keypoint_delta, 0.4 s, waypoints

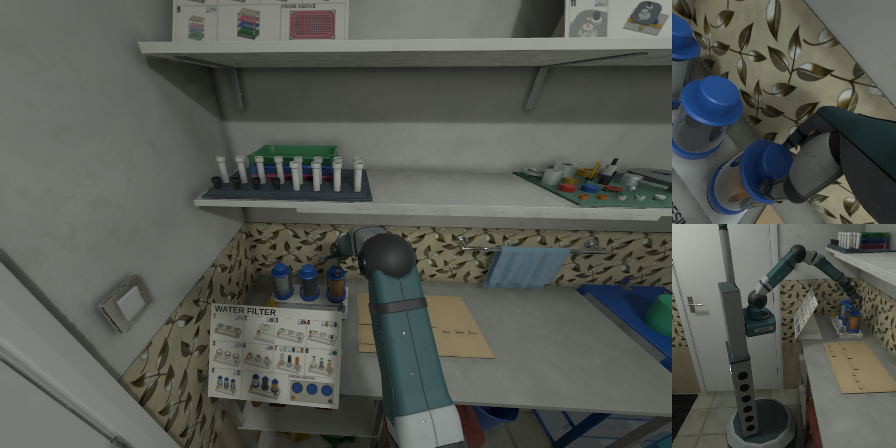R 1 645 727, 0 100 0, -18 0 98, 29, tips 16 16 125, 14 76 126, 6 45 69. Base. Camera 847, 0 50 86, 100 0 0

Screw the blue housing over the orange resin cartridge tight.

R501500500501500496499500504t484499500i517500500m500500499 B500500500
